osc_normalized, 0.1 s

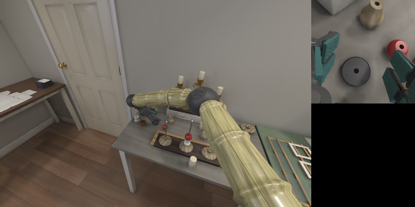R 834 181 62, 27 -63 -73, -92 -39 0, 76. Base. Camera 136 20 696, 79 19 -58, 23 -97 0

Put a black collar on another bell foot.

[0.001, 0.000, -0.070, 0.000, 0.000, 0.000, -0.36, 0.000, 0.000, 0.000]
